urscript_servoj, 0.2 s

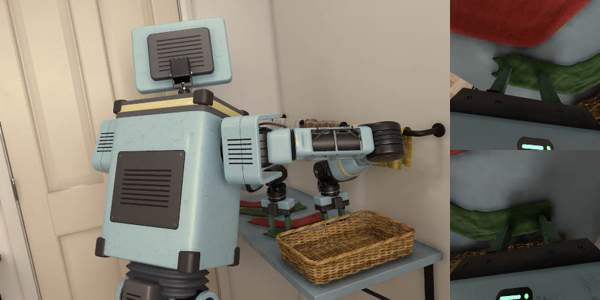R joints 107 66 -112 117 -104 73 4, 383 -350 819, -8 -8 -99, 77 -64 -1, 53. L joints 83 -15 -91 82 -120 93 -90, 318 -171 818, 1 0 -100, -12 -99 0, 52. Torso joints 444. Base. Camera -815 -684 1352, 84 52 -17, 50 -85 -13
servoj([1.8634, 1.1475, -1.9568, 2.0356, -1.8198, 1.2821, 0.0672]) # right
rq_move(131) # right
servoj([1.4478, -0.2610, -1.5855, 1.4346, -2.0877, 1.6206, -1.5708]) # left
rq_move(134) # left
set_torso([0.444])
set_base([0.000, 0.000, 0.0000])

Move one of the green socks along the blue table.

servoj([1.8566, 1.1465, -1.9588, 2.0334, -1.8252, 1.2762, 0.0688]) # right
servoj([1.4439, -0.2606, -1.5899, 1.4302, -2.0911, 1.6142, -1.5725]) # left
set_base([0.000, 0.000, -0.0005])
